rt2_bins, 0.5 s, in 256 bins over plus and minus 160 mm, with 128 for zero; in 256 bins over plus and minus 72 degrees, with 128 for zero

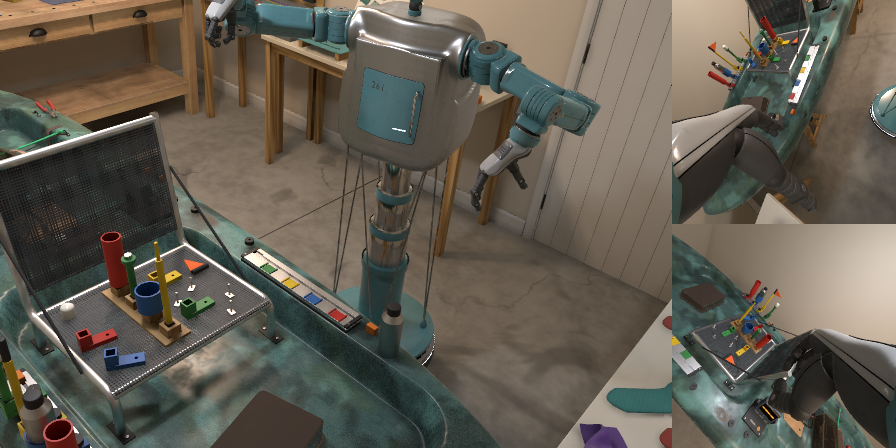R 486 -314 525, 0 0 -100, 100 0 0, 7, tips 17 32 106, 18 63 107, 6 44 74. L 431 460 354, -23 20 -95, -73 61 31, 96, tips 15 12 123, 21 -106 124, 4 -106 125. Base. Camera 1686 780 1066, -72 -42 -55, -55 84 6

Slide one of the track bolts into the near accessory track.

0 128 128 128 128 128 128 237 128 128 128 128 128 128 128 128 128 128 128 128 128 128 128 0 128 128 128 128 128 128 128 128 128 159 134 135
